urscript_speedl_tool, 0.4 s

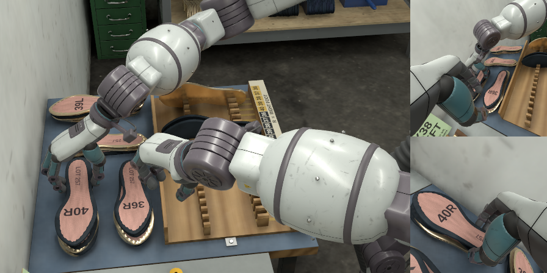R -279 944 929, -4 100 0, -97 -4 -23, 53, tips 22 20 153, 30 94 155, 6 93 155. L -61 781 761, -2 98 20, 79 14 -60, 36, tips 22 -30 153, 30 -86 155, 6 -86 154. Base. Camera 993, 0 66 75, 100 -1 0

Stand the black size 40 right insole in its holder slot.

speedl(in_tool([-0.009, -0.029, -0.165, 0.05, 0.25, 0.17]), a=5) # right
rq_move(174) # right
set_thumb([0.000, 0.000, 0.000]) # right
set_index([0.000, 0.000, 0.000]) # right
set_middle([0.000, 0.000, 0.000]) # right
speedl(in_tool([0.000, 0.000, 0.000, 0.00, 0.00, 0.00]), a=5) # left
rq_move(179) # left
set_thumb([0.000, 0.000, 0.000]) # left
set_index([0.000, 0.000, 0.000]) # left
set_middle([0.000, 0.000, 0.000]) # left
set_base([0.000, 0.000, 0.000])
